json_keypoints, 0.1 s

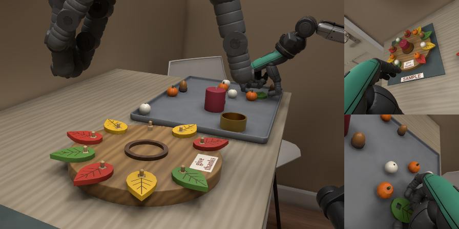R 223 -485 7, -6 3 -100, 91 -40 -7, 29, tips 16 16 107, 16 77 108, 6 43 74, -10 40 66, -22 39 60. L 440 269 232, 0 0 -100, -100 0 0, 96, tips 15 12 123, 21 -106 124, 4 -106 125, -13 -107 122, -28 -104 102. Base. Camera 416 530 282, 4 -95 -32, -100 -7 6
{"right": {"points": [230.5, -488.4, 126.7, 200.9, -475.2, 8.6, 245.5, -494.9, 5.3], "thumb": [15.9, 16.3, 107.1], "index": [16.0, 76.9, 107.9], "middle": [6.4, 43.3, 74.4], "ring": [-10.1, 40.0, 66.0], "little": [-21.7, 39.3, 59.6]}, "left": {"points": [440.2, 269.4, 352.0, 382.1, 269.3, 232.1, 498.1, 269.4, 232.0], "thumb": [15.1, 12.0, 123.1], "index": [21.1, -105.7, 124.2], "middle": [4.0, -106.2, 125.3], "ring": [-12.5, -106.9, 121.5], "little": [-28.1, -104.4, 102.2]}, "base": [0.0, 0.0, 0.000]}

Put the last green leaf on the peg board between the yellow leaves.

{"right": {"points": [231.3, -488.7, 123.4, 203.6, -476.3, 5.3, 242.7, -493.6, 2.1], "thumb": [16.9, 19.8, 106.3], "index": [17.0, 72.6, 107.9], "middle": [6.5, 43.3, 74.5], "little": [-21.5, 39.3, 59.7]}, "left": {"points": [440.2, 269.3, 352.0, 382.1, 269.2, 232.1, 498.1, 269.3, 232.0]}}
